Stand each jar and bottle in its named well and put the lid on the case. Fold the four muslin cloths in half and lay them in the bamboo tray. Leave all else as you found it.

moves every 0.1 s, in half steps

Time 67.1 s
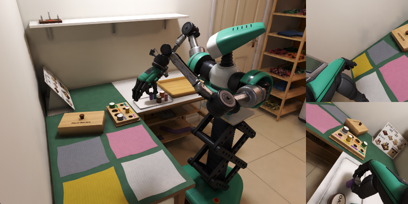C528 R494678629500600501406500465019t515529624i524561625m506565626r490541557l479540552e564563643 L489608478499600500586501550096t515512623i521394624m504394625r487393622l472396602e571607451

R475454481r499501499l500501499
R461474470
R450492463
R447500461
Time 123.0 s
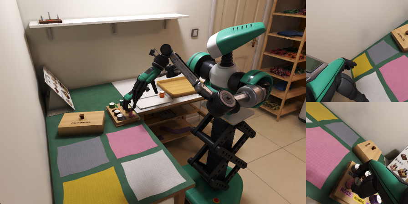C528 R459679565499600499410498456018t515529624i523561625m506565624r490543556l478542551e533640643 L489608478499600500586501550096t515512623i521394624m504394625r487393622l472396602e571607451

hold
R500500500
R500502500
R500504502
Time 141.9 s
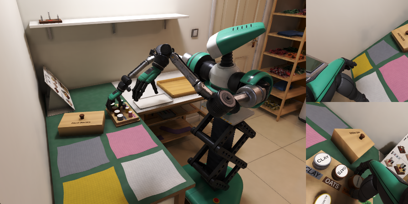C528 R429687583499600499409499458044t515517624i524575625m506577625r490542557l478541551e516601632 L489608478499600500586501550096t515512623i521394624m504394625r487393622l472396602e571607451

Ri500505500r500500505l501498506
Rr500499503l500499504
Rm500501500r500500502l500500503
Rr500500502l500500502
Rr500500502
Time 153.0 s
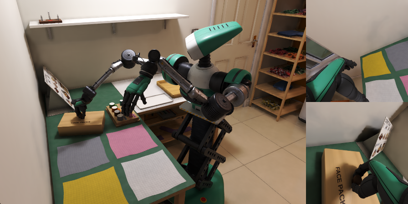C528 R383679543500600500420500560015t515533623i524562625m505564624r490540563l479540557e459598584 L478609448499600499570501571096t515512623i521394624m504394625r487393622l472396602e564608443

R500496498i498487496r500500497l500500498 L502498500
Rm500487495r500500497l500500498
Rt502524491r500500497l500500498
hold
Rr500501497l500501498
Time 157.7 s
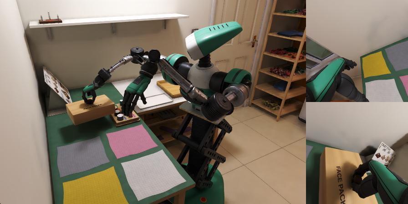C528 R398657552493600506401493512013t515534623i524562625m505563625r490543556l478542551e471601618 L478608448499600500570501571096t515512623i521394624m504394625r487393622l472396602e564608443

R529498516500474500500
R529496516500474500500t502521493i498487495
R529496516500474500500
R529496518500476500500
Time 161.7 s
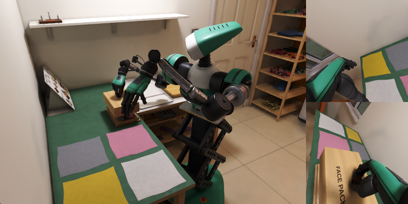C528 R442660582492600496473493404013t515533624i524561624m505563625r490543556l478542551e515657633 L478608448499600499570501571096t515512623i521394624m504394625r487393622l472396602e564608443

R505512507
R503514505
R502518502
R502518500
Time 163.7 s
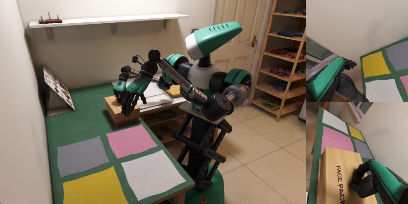C528 R442671583491599495475493403013t516534623i524561624m505563624r490543556l478542551e521660633 L478608448499600499570501571096t515512623i521394624m504394625r487393622l472396602e564608443

hold
R500498500t501521492
R500500502500498500500
R500502502
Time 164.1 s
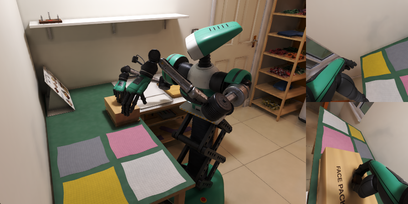C528 R442672583491599495476493403013t515533623i524561624m505563624r490543556l478542551e521660633 L478608448499600499570501571096t515512623i521394624m504394625r487393622l472396602e564608443

R500502500
hold
R502500500
R502502500
R500504500
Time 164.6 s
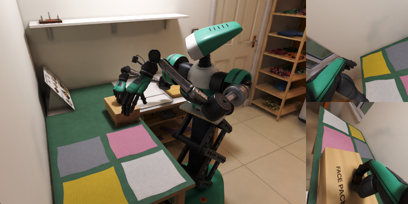C528 R442672583491599495476493403013t515533623i524561624m505563624r490543556l478542551e521660632 L478608448499600499570501571096t515512623i521394624m504394625r487393622l472396602e564608443

R500506500
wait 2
R500504500
R500500500
R500498500
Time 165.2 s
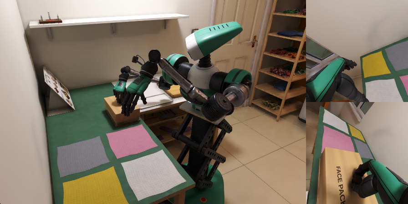C528 R442672583491600495476493403013t515533623i524560624m505563624r490543556l478542551e521660632 L478608448499600499570501571096t515512623i521394624m504394625r487393622l472396602e564608443

R500496500
R502494500500502502500
R502496500500504502500
hold
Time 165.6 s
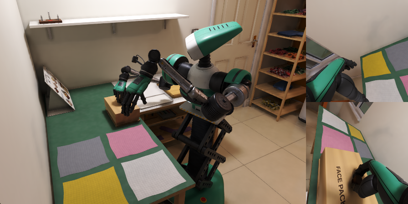C528 R442672583491599495474493404013t515533623i524561624m505563624r490543556l478542551e522660632 L478608448499600499570501571096t515512623i521394624m504394625r487393622l472396602e564608443

hold
R500496500
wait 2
R502496500500502500500
R502496498
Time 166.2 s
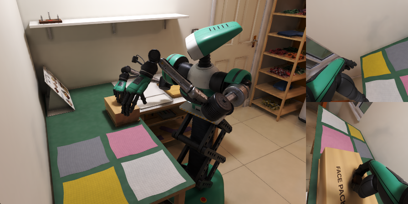C528 R442672583491599495474493404013t515533623i524560624m505563624r490543556l478542551e522660632 L478608448499600499570501571096t515512623i521394624m504394625r487393622l472396602e564608443

hold
hold
R500498500
R500500500
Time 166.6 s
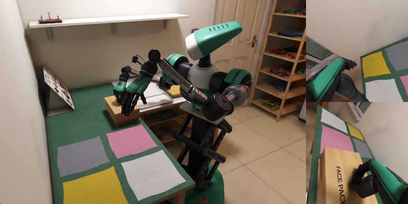C528 R442672583491599495473493404013t515533623i524560624m505563624r490543556l478542551e522660632 L478608448499600499570501571096t515512623i521394624m504394625r487393622l472396602e564608443

R500502500
R502502500
R502502500
hold
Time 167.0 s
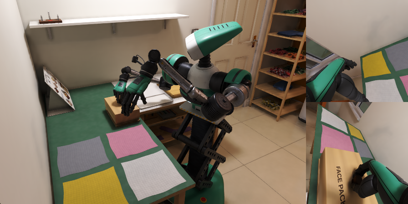C528 R442673583491599495473493404013t515533623i524560624m505563624r490543556l478542551e522661632 L478608448499600499570501571096t515512623i521394624m504394625r487393622l472396602e564608443

hold
R500498500
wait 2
R502500500
R502504500
R502506500
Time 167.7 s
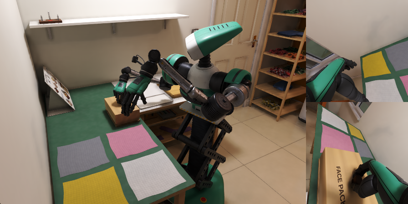C528 R442674583491599495473493404013t515533623i524560624m505563624r490543556l478542551e523661632 L478608448499600499570501571096t515512623i521394624m504394625r487393622l472396602e564608443

R502506500
R500506500
R500506500
R500504500
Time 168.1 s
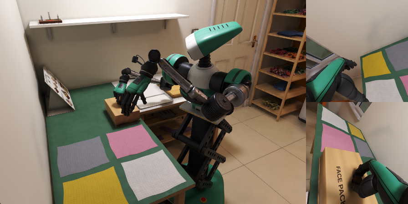C528 R442676583491599495473493404013t515533623i524560624m505563624r490543556l478542551e523661632 L478608448499600499570501571096t515512623i521394624m504394625r487393622l472396602e564608443

R502504500
R502506500
R502506500
R502504500
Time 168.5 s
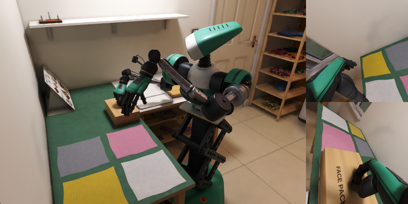C528 R442677583491599495473493404013t515533623i524560624m505563624r490543556l478542551e524662632 L478608448499600499570501571096t515512623i521394624m504394625r487393622l472396602e564608443

R502502498
R502504498
hold
R500504500
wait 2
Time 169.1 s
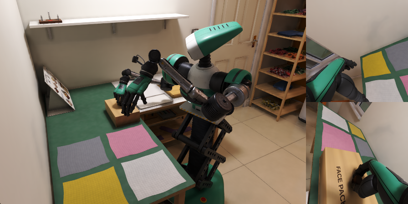C528 R442677583491599495473493404013t515533623i524560624m505563624r490543556l478542551e524662632 L478608448499600499570501571096t515512623i521394624m504394625r487393622l472396602e564608443

R500502500
R500500500t502516495i498490497m501490496
Rt500506499i499497499m500496499
Rt500499500i500501500m499500500
Rt500499500i500501500m499501500
Rt500499500i500501500m500502500
Rt500498500i500502500m500502500
Rt500493500i500506500m500506499r500499501l500499501
Rt500484500i500514500m501512500r500499502l501497503
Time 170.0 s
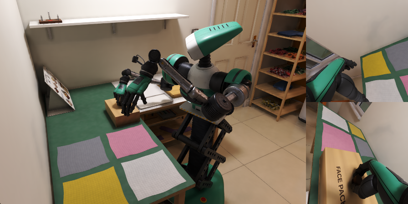C528 R442677583491599495473493404019t515531623i524564625m505566625r490543556l478541551e524662631 L478608448499600499570501571096t515512623i521394624m504394625r487393622l472396602e564608443

Rt500481500r500498506l501498505
Rt501482501i500508501m501506501r500499504
Rt501487501
Rr500500502l500500502
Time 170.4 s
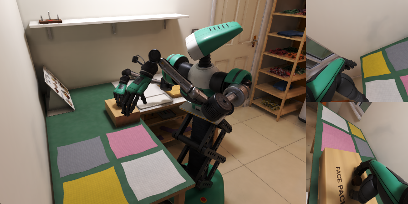C528 R442677583491599495473493404049t515513624i524577626m506577625r490541561l479539556e524661632 L478608448499600499570501571096t515512623i521394624m504394625r487393622l472396602e564608443

hold
Rt501496500r500500502l500500502
Rt501497500r500500502l500500502
Rt501498501r500500502
Rt501499501r500500502l500500502
R502502502t501500501
R502494502t501501500r500499501
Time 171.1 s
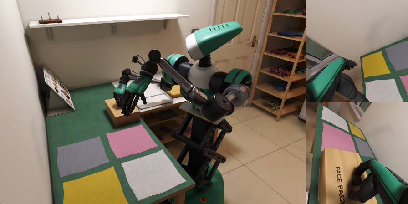C528 R442677583491599496473493404050t515512625i524577626m506577625r490541565l478539560e524661632 L478608448499600499570501571096t515512623i521394624m504394625r487393622l472396602e564608443

R500482500t501501500r500499501l501500500
R500466500t500503500
R500454500
R500450498500506498500t499503500
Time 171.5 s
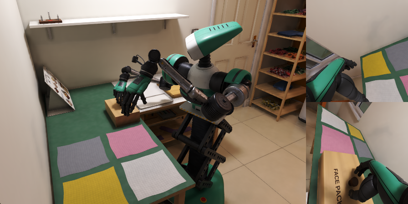C528 R442671583491599495473493404048t515515625i524577626m506577625r490540566l479539560e522660632 L478608448499600499570501571096t515512623i521394624m504394625r487393622l472396602e564608443

R501454496501512496500
R504460493502518492500
R504464491502522490500
R504466489502524490500
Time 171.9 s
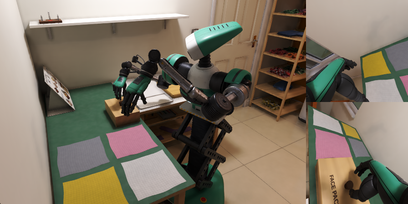C528 R443663582494600497463495407046t515516625i524577626m506577625r490540566l479539560e518658633 L478608448499600499570501571096t515512623i521394624m504394625r487393622l472396602e564608443

R506470489504522493500
R504476491503518495500
R503482495501514494500
hold
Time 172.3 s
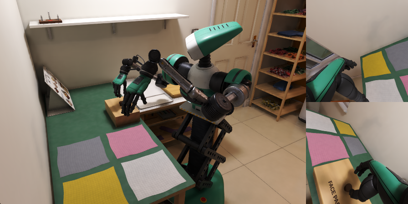C528 R444657580500600499449499414046t515516625i524577626m506577625r490540566l479539560e515656634 L478608448499600499570501571096t515512623i521394624m504394625r487393622l472396602e564608443

hold
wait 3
Rt500497500i500504501m500502500r500500501
Rt500489501i499514501m500509501r499499514l500499504
R500498500t500479500i498519500m499519501r498511539l500501525
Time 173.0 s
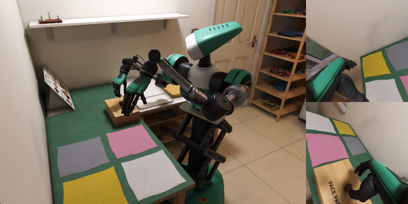C528 R444657580500600499448499414054t515513625i524583627m506580626r490539570l479539561e515656634 L478608448499600499570501571096t515512623i521394624m504394625r487393622l472396602e564608443

Rt501477498i497522497m498522500r495545553l497523546
Rt501483497m498519498r498567538l491558539
Rt500491498i499508498m499511499r500549515l492562515
Rr501524500l496539496
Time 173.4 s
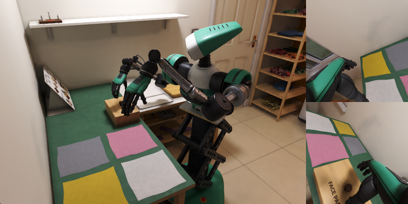C528 R444657580500600499448499414096t515489623i521605624m504605625r487598623l472589609e515656634 L478608448499600499570501571096t515512623i521394624m504394625r487393622l472396602e564608443

Rr500509498l500515494
Rl501506497
Rr500503499l501502499
Rl500501500 B499500497
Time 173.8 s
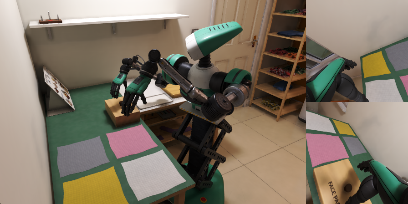C528 R444657580500600499448499414096t515488623i521605624m504606626r487607622l472604602e515656634 L478608448499600499570501571096t515512623i521394624m504394625r487393622l472396602e564608443

B496500485
B492499469
B487499454
B484500442
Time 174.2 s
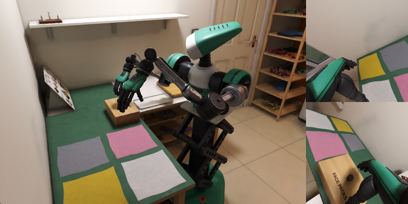C528 R449657593500600499441500419096t515488623i521605624m504606626r487607621l472603603e524656642 L472609458499600500576501565096t515512623i521394624m504394625r487393622l472396602e557608447

B482500433
B481500429
B481499430
B482500435
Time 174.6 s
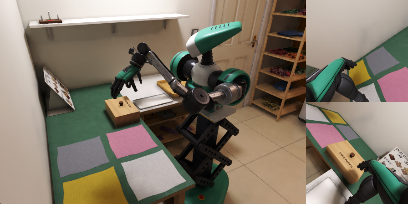C528 R467657624500600499426499432096t515488623i521605624m504606626r487607622l472603603e550656656 L463608487499600500587501549096t515512623i521394624m504394625r487393622l472396602e544608459

B485500445
B489500458
B493499473
hold
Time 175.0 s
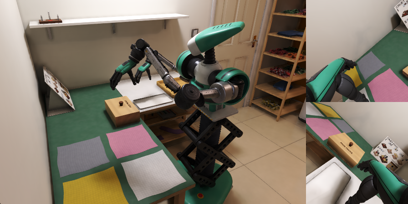C528 R481656640500600499419499442096t515488623i521605624m504606626r487607622l472603603e568656662 L460608506499600499593501538096t515512623i521394624m504394625r487393622l472396602e536608468

hold
hold
hold
hold
